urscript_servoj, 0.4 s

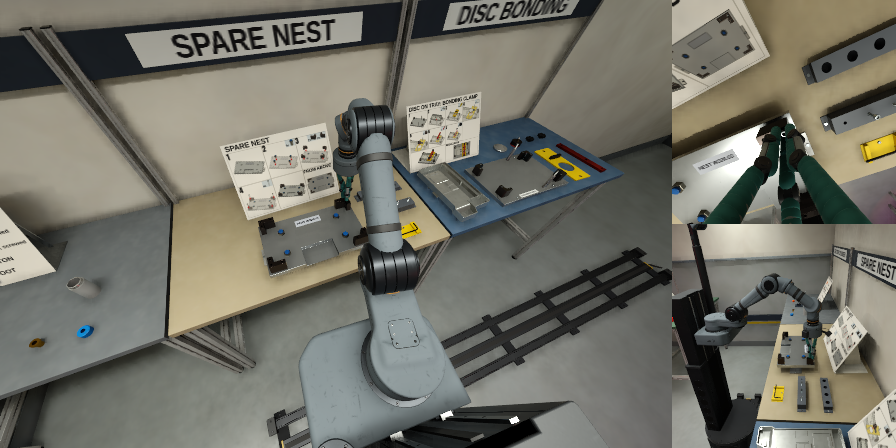R joints 9 -2 47 79 -17 64 131, 654 -86 105, 0 0 -100, 40 -92 0, 8. Torso joints 818. Base. Head -17 52. Camera 12 147 786, 59 -18 -78, -29 -96 0
servoj([0.1634, -0.0273, 0.8127, 1.3776, -0.3028, 1.1145, 2.2940])
rq_move(238)
set_torso([0.818])
set_base([0.000, 0.000, 0.0000])
set_head([-0.2908, 0.9010])

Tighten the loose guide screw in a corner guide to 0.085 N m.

servoj([0.0957, 0.0644, 0.8137, 1.3757, -0.3030, 1.1160, 2.7509])
rq_move(254)
